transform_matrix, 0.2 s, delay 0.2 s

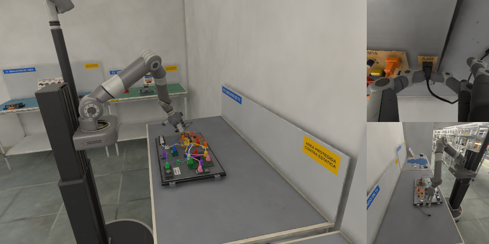R 585 314 65, 42 3 -91, 2 100 4, 6, tips 0 -16 157, 30 95 176, 0 13 158, -30 94 176. Base. Camera 302 -1188 739, 18 92 -36, 98 -21 -6
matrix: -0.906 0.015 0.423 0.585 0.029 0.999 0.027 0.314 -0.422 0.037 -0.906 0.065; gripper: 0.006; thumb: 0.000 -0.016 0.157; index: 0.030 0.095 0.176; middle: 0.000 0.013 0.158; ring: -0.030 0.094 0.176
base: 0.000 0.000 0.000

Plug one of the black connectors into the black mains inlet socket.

matrix: -0.906 0.015 0.422 0.587 0.031 0.999 0.030 0.314 -0.421 0.040 -0.906 0.053; gripper: 0.000; thumb: 0.000 0.004 0.144; middle: 0.000 -0.020 0.134
